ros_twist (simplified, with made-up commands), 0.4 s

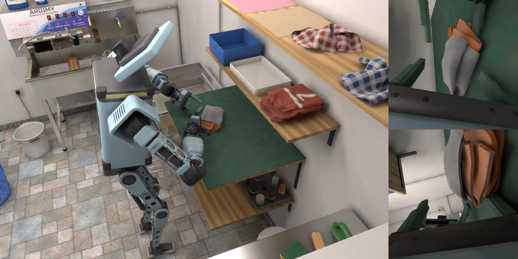R 398 74 951, 57 80 -17, -9 -15 -98, 104. L 396 154 966, 66 -62 -43, -32 29 -90, 108. Base. Camera -31 -1358 2092, 20 75 -64, 95 -30 -5

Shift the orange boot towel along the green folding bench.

right_twist: {linear: {x: 0.030, y: 0.045, z: 0.000}, angular: {x: 0.00, y: 0.00, z: 0.00}}
right_gripper: {position: 0.104}
left_twist: {linear: {x: 0.000, y: 0.000, z: 0.000}, angular: {x: 0.00, y: 0.00, z: 0.00}}
left_gripper: {position: 0.108}
cmd_vel: {linear: {x: 0.000, y: 0.000}, angular: {z: 0.000}}
